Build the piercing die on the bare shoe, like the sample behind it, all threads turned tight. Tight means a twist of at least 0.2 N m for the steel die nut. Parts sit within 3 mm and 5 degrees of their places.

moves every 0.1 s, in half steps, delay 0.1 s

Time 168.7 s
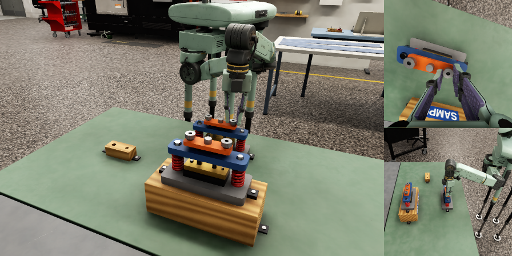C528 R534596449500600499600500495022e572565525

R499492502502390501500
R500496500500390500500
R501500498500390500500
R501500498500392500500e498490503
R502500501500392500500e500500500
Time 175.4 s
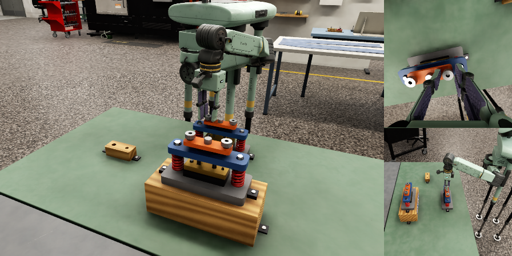C528 R514597457500600500420500560030e569560525

R500500500500552500500
R500500500500560500500
R498500499500558500500
R498500499500546500500
R498500499500532500500e499494502
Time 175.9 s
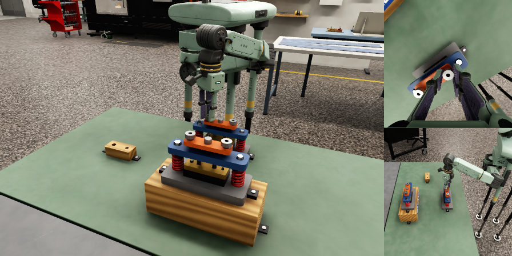C528 R515597457500600500457500590022e570565523

R498498499500520500500e498482508
R498498499500512500500e498482508
hold
hold
hold
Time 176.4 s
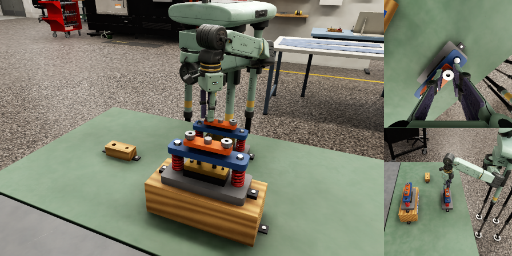C528 R515597457500600500470500595021e569562524

R497498501500530500500
R497498501500558500500
R497498501500570500500e500512493
R497498501500568500500e499488506
R497498501500556500500
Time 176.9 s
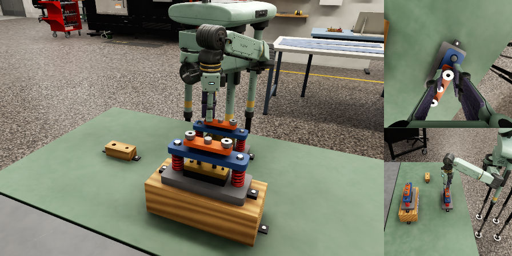C528 R515597457501600500502500600021e569564523

R500498500500538500500
R500498500502524501500
R500498500500514500500
R500498500500508500500
hold
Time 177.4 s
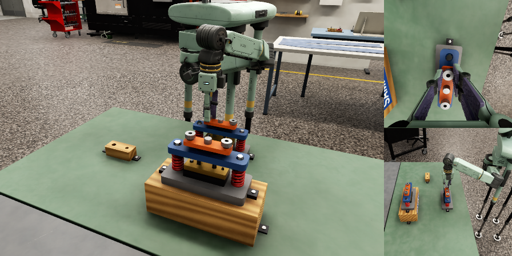C528 R514597457500600500533500594021e569564524

hold
R500498500500502500510
R500498500500502500507
hold
hold
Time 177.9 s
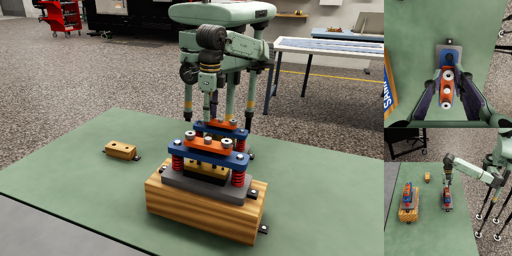C528 R514597457500600500534500594029e569564524

R500494500
R500486500
R499472502500500500532
R500460500
R491452504
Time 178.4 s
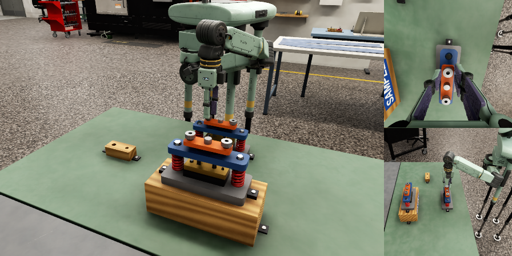C528 R514593458500600500534500594031e569562524

R478452515
R463456525e483484493
R452458530e483494485
R455466529e482498483
R467476520e486500485
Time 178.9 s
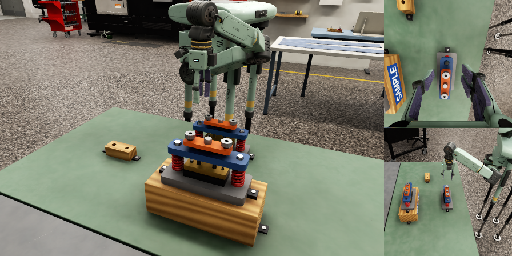C528 R506581463500600500534500594060e564557522

R482488511e493504489
R494496503e497504494
hold
R500500500
hold
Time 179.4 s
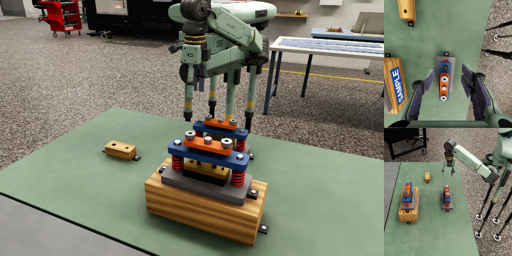C528 R503578465500600500534500594060e562558519

hold
hold
hold
hold
hold
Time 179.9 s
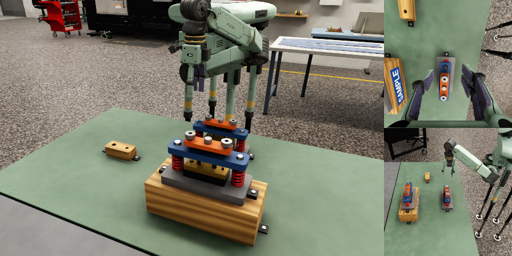C528 R503578465500600500534500594060e562558519

done
